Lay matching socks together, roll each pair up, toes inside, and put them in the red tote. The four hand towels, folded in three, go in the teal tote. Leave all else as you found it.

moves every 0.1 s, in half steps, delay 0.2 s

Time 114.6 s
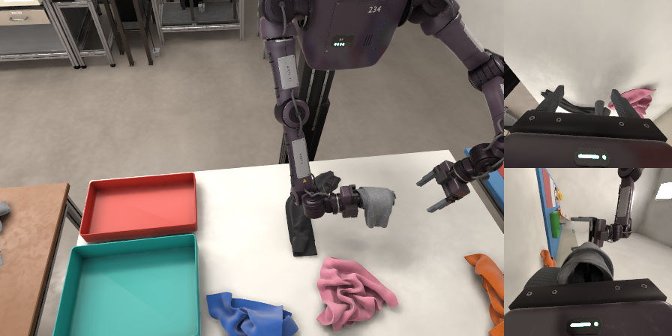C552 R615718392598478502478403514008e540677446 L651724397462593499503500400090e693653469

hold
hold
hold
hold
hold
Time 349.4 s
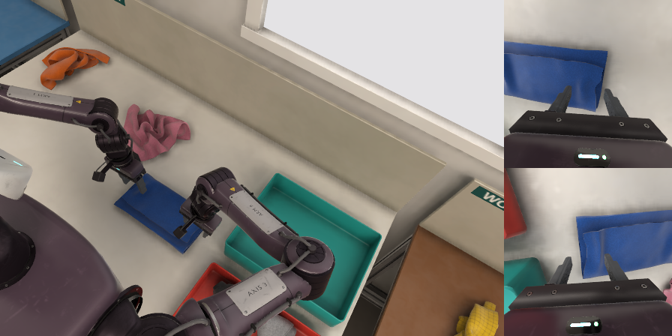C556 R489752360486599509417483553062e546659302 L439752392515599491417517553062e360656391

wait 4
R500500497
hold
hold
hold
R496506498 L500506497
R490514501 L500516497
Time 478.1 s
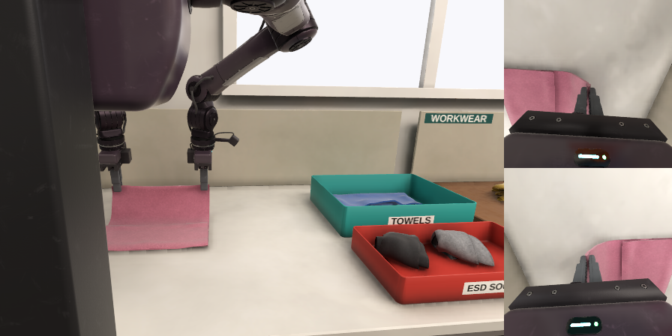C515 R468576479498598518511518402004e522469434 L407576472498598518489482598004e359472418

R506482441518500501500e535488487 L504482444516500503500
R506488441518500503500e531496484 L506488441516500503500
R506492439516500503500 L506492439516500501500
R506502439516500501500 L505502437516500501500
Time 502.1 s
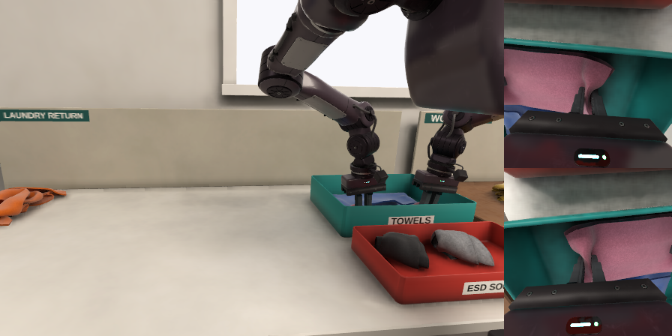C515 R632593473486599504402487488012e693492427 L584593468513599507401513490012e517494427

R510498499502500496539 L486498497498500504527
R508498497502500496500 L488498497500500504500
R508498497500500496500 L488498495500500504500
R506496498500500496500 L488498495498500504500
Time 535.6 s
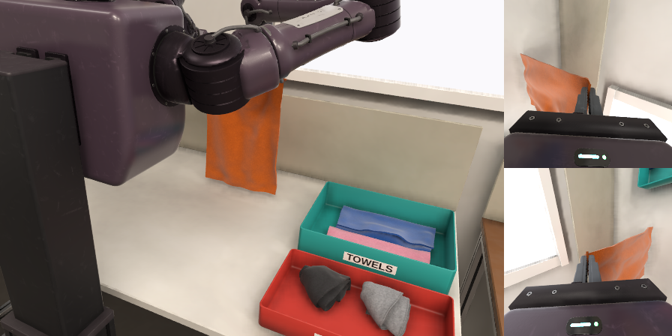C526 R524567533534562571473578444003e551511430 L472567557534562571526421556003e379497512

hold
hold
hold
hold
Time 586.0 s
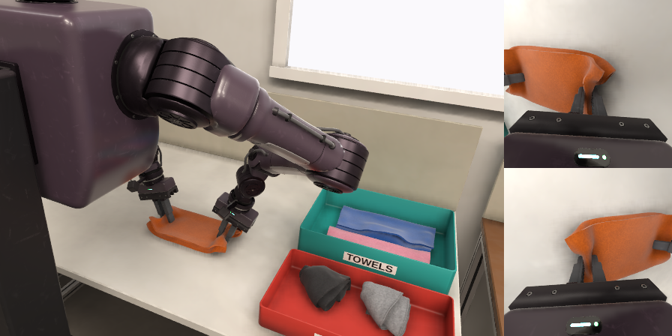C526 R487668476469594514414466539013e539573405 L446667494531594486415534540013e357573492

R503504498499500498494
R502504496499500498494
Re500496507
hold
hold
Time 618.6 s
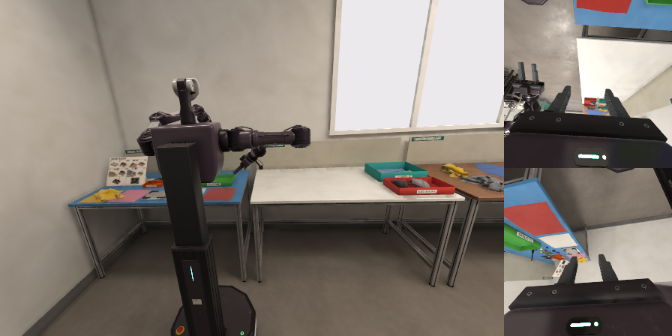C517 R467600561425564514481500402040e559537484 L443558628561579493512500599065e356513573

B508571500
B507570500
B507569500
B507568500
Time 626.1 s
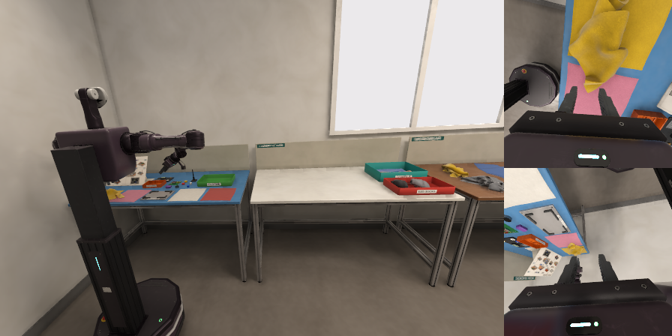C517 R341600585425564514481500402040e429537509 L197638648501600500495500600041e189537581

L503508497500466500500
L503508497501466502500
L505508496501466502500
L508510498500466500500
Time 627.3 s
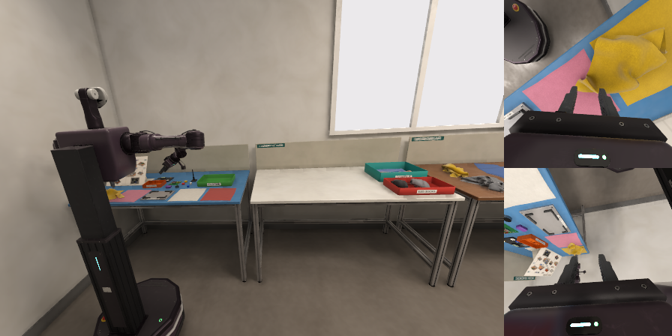C517 R341600585425564514481500402040e429537509 L200646648500600499424500565041e191545582

L501514498502468499500e506510507
L503514497500468500500e511508509
L504516499500466500500e513512509
L503518497500466500500
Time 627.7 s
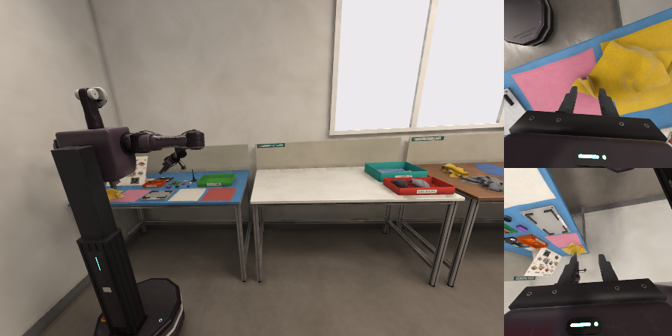C517 R341600585425564514481500402040e429537509 L201649648500600500411500546041e191547582

L503518497500466500500
L503516497500468500500
L504512499500474500500
L503510497500482500500
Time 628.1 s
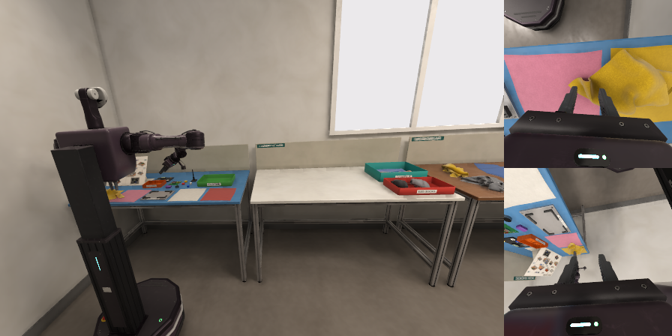C517 R341600585425564514481500402040e429537509 L202653648500600499402500521041e193549583

L501504498502490499500
hold
hold
hold
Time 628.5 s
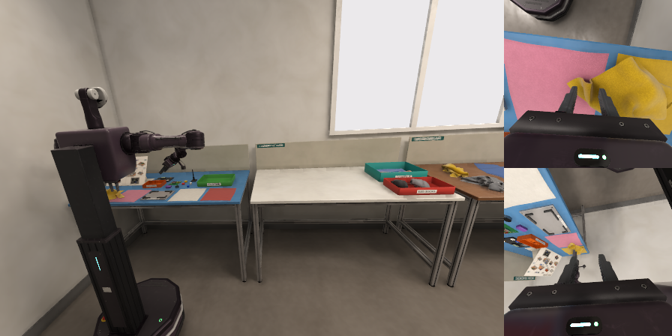C517 R341600585425564514481500402040e429537509 L202656648500600500400500506041e193551583

L502508499
L502518501
L504526501
L504528501
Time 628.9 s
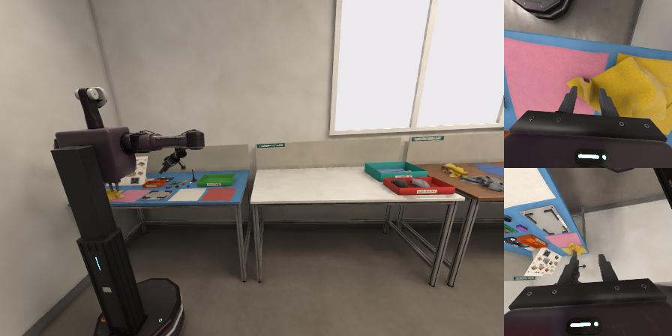C517 R341600585425564514481500402040e429537509 L202656648500600500400500506041e193552583

L502530501501502502500
L500526500
L501522498500500500500
L499520498
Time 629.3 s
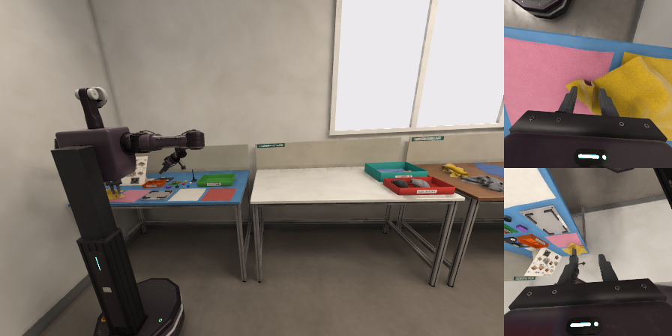C517 R341600585425564514481500402040e429537509 L203663649500600500400500506041e197556585

L499514498
L501508496
L499502498
hold
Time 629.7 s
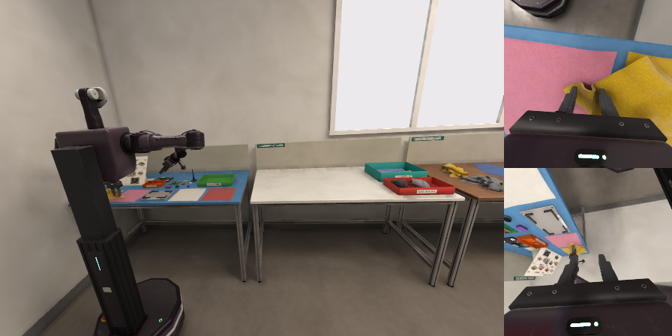C517 R341600585425564514481500402040e429537509 L203668649500600500400500506041e200558586

hold
hold
L501498496500500500460
hold
L499498498
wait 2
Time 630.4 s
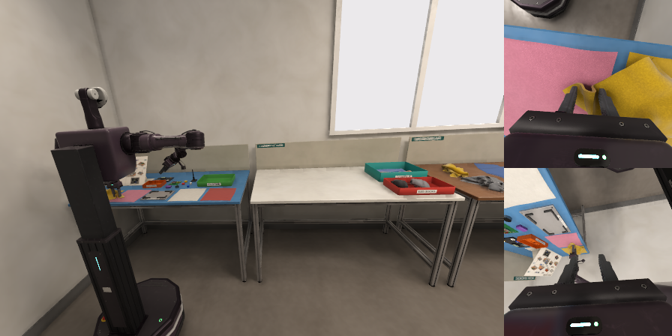C517 R341600585425564514481500402040e429537509 L203668649500600500400500506041e200559586

hold
hold
hold
hold
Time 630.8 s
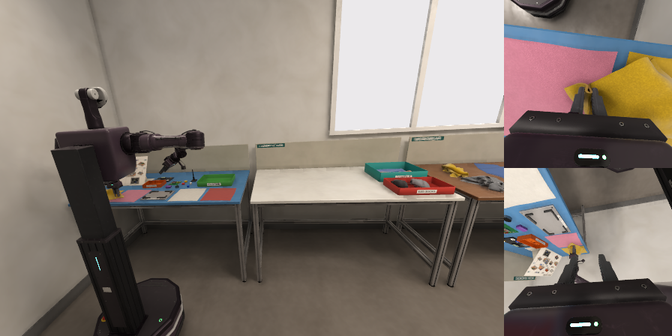C517 R341600585425564514481500402040e429537509 L203668649500600500400500506006e200559586

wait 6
L501490496
L499478496
L498464499
L499456496
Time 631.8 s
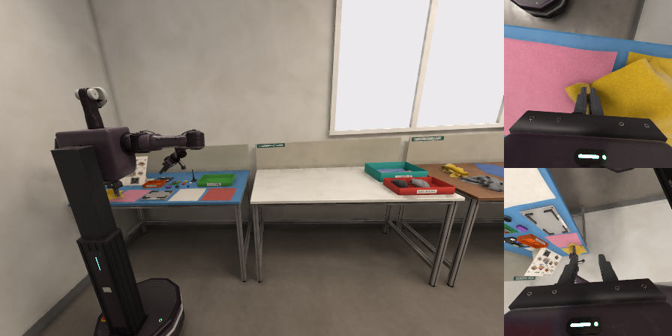C517 R341600585425564514481500402040e429537509 L203667649500600500400500507005e200558586

L497448497
L495446497e486468496
L496442499502500499500
L493438498504504499500
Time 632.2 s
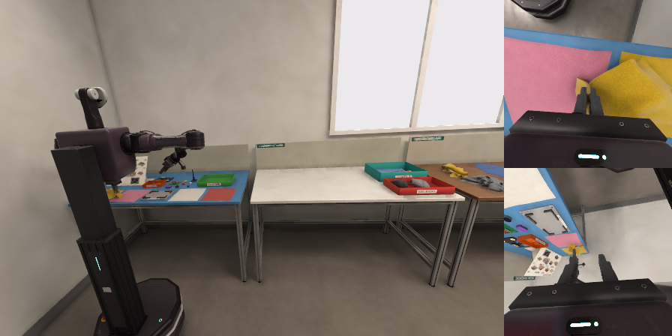C517 R341600585425564514481500402040e429537509 L202657649500600500400500506005e194551584

L491432496504506499500
L489428499504506499500
L489424499502506499500
L489422499502508499500
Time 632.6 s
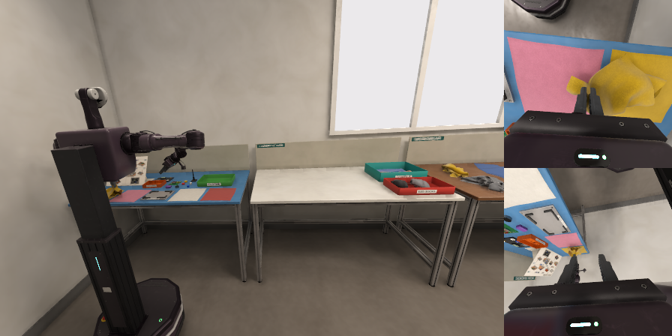C517 R341600585425564514481500402040e429537509 L201645649500600503400500509005e189546580

L489420499504508499500e486462485
L489422499504508499500e490454488
L493422498504508499500e493452490
L495422497504508499500e495452489
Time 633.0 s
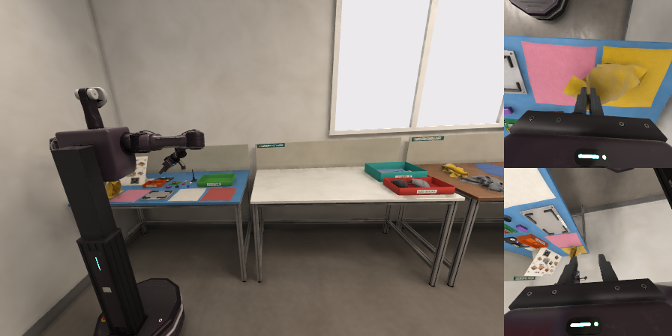C517 R341600585425564514481500402040e429537509 L198628650501600505401500514005e185539576

L499422498504510499500e497456490
L504422499506512498500e496458487
L506424498508512498500e496464487
L506424498508512498500e499464488
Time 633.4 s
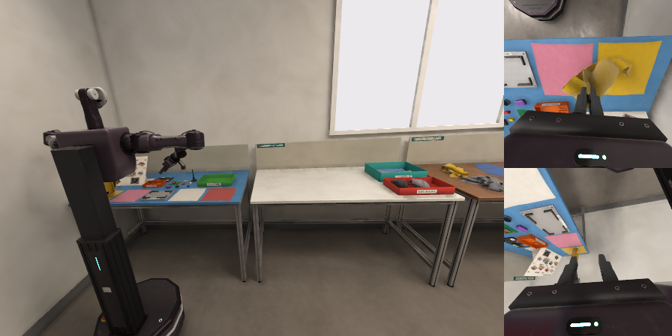C517 R341600585425564514481500402040e429537509 L197611650502600508402500520005e183529572

L508424498506514498500e501466489
L510426499506512498500e504468491
L510440497506510498500e504472493
L510456497504508499500e505478496
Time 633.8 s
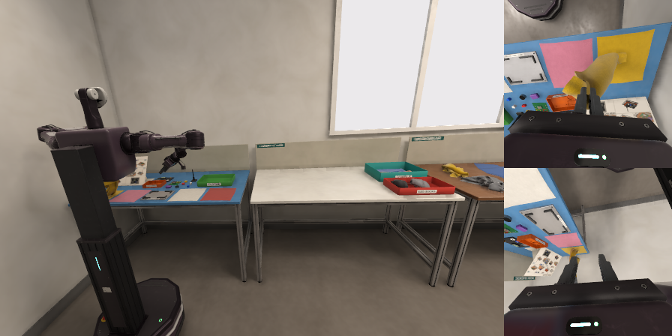C517 R341600585425564514481500402040e429537509 L198594650504599514404500530005e181521568

L506476498
hold
hold
hold
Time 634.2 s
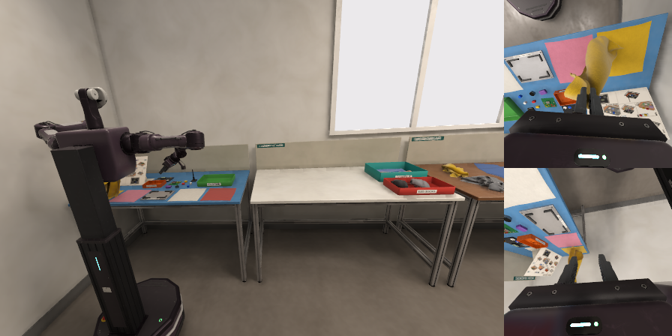C517 R341600585425564514481500402040e429537509 L200585650506599516406500535005e182516566

hold
hold
L501498496502502499500
R501498498 L501496496
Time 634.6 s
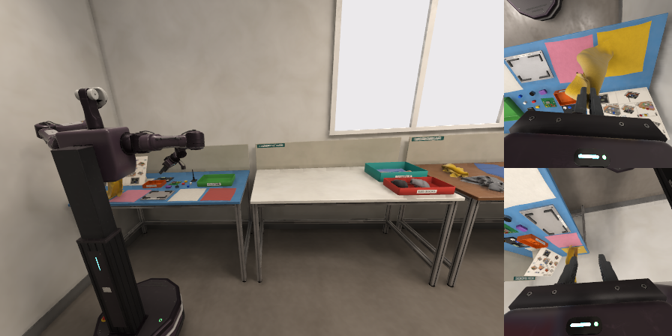C517 R341600585425564514481500402040e429537509 L200585650506599516406500535005e182516567

R501488498e502488506 L499486498e504486505
R501472498e502472506 L499472498e504470507
R501458498e502460506 L501456498500500500500e504458507
R501448498e501456504 L501448496e505452505
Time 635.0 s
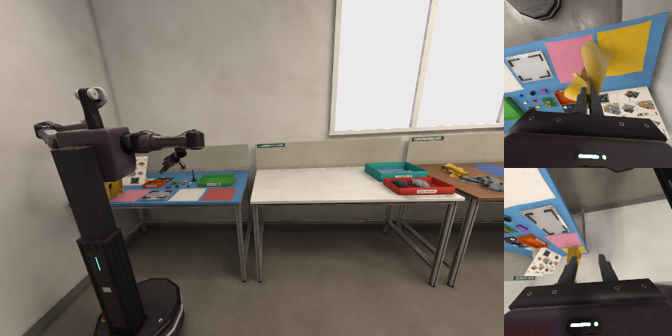C517 R341599585425564514481500402040e429536509 L200584650506598517406500535005e181516566

R499448496e501458504 L501446496e505454505
R499454496e501462504 L501452498e504458507
R499458498e502460506 L501458498e504458507
R502460499e502458508 L501460498e504458505
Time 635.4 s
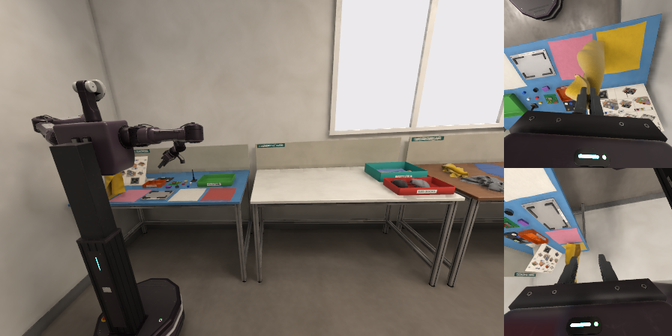C517 R341587585425564514481500402040e429525508 L200572650506598517406500535005e181504566

R501466498e500460508 L499464498e504460505
R501476498e500466508 L499476498e501468504
L501490496
hold
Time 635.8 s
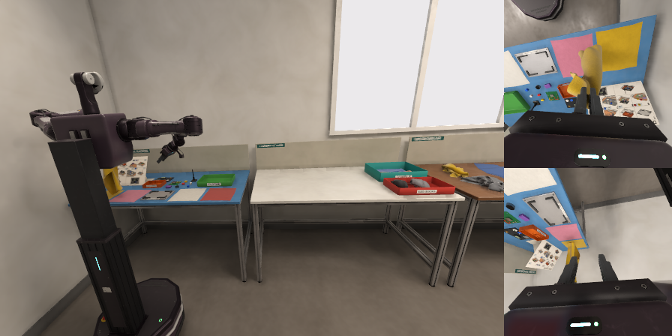C517 R341579585425565514481500402040e429516509 L200564650506598517406500535005e181495566

hold
hold
hold
hold
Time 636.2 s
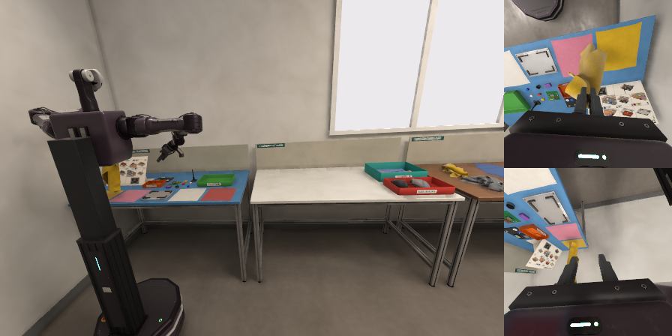C517 R341579585425565514481500402040e429516509 L200564650506598517406500535005e181495566

hold
hold
hold
hold
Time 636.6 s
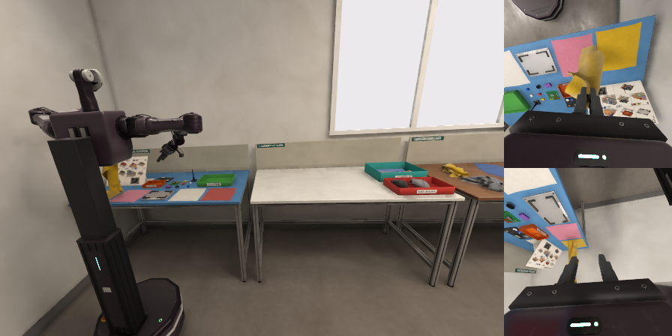C517 R341579585425564514481500402040e429516509 L200563650506598517406500535005e181495566

hold
hold
hold
hold
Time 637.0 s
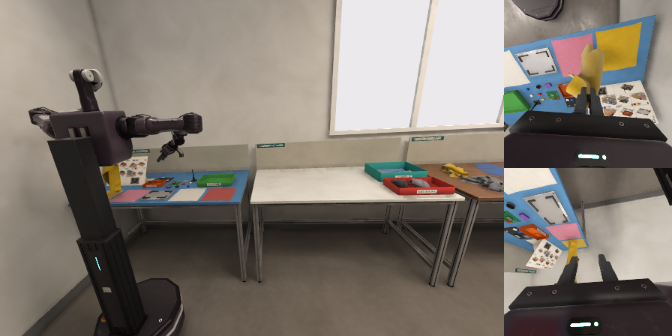C517 R341578585425564514481500402040e429516509 L200563650506598517406500535005e181495566

hold
hold
hold
hold
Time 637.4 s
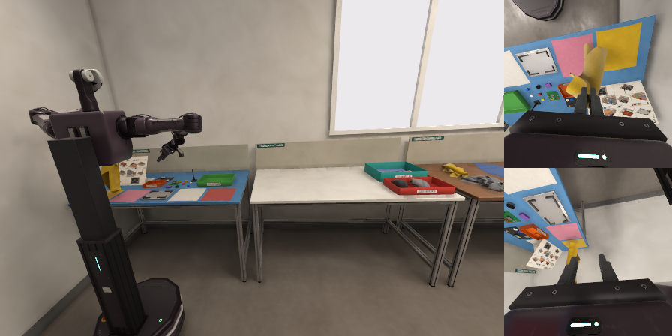C517 R341578585425564514481500402040e429516509 L200563650506598517406500535005e181495566

hold
hold
hold
hold
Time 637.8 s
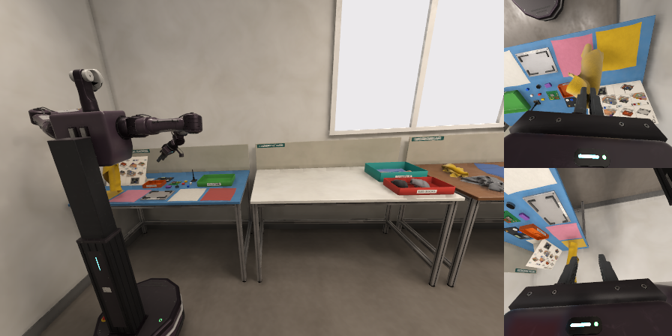C517 R341578585425564514481500402040e429516509 L200563650506598517406500535005e181495566

hold
hold
hold
hold
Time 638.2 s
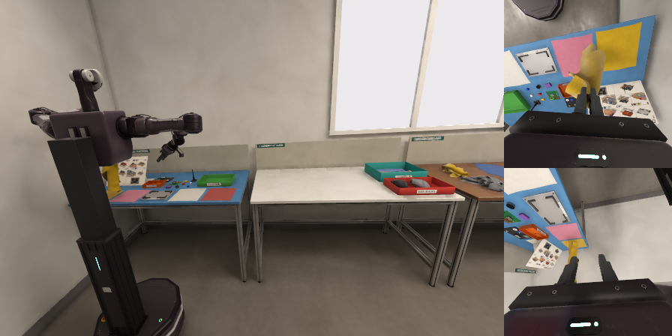C517 R341578585425564514481500402040e429516509 L200563650506598517406500535005e181495566

hold
hold
hold
hold
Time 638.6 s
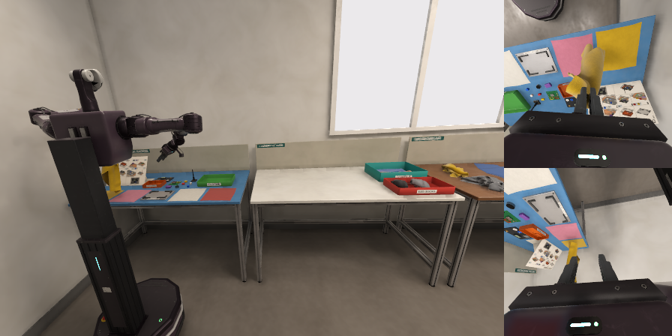C517 R341578585425564514481500402040e429516509 L200563650506598517406500535005e181495566

hold
hold
hold
hold
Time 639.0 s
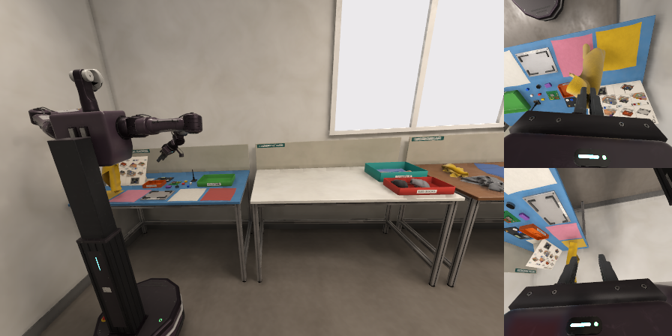C517 R341578585425564514481500402040e429516509 L200563650506598517406500535005e181495566

hold
hold
hold
hold
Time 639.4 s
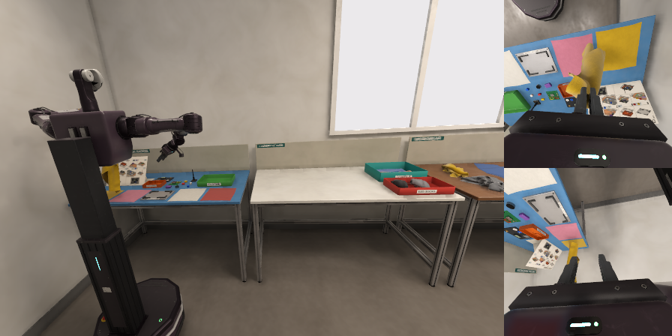C517 R341578585425564514481500402040e429516509 L200563650506598517406500535005e181495566

hold
hold
hold
hold
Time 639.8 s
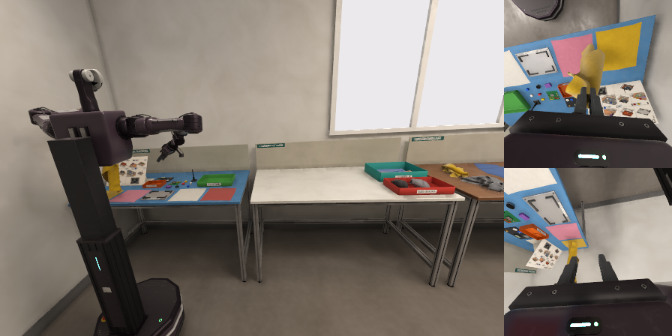C517 R341578585425564514481500402040e429516509 L200563650506598517406500535005e181495566

hold
hold
hold
hold
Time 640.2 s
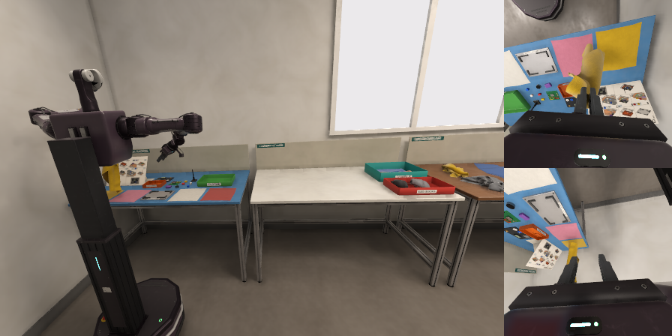C517 R341578585425564514481500402040e429516509 L200563650506598517406500535005e181495566

hold
hold
hold
hold
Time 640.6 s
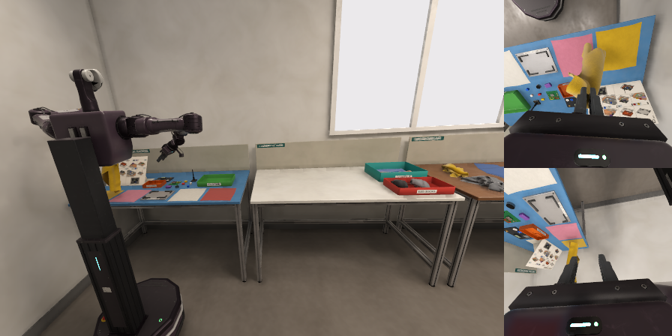C517 R341578585425564514481500402040e429516509 L200563650506598517406500535005e181495566

hold
hold
hold
hold
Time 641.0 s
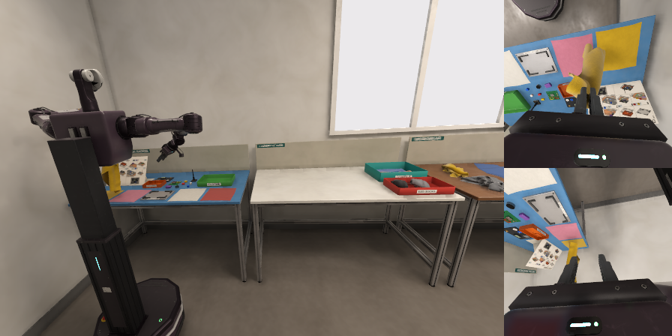C517 R341578585425564514481500402040e429516509 L200563650506598517406500535005e181495566

hold
hold
hold
hold
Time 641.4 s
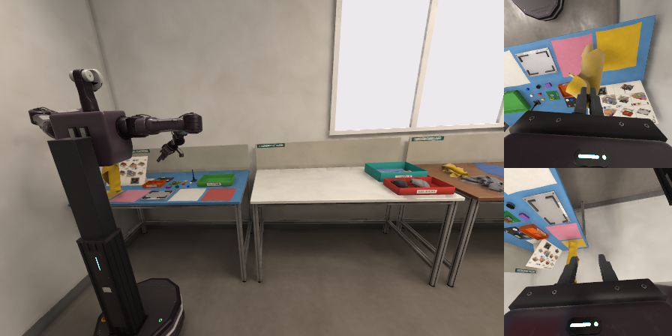C517 R341578585425564514481500402040e429516509 L200563650506598517406500535005e181495566

hold
hold
hold
hold
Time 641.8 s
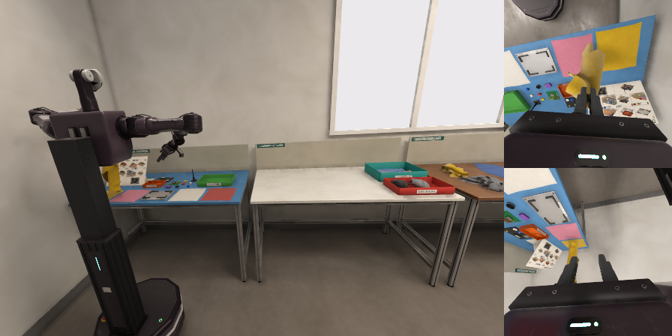C517 R341578585425564514481500402040e429516509 L200563650506598517406500535005e181495566

hold
hold
hold
hold
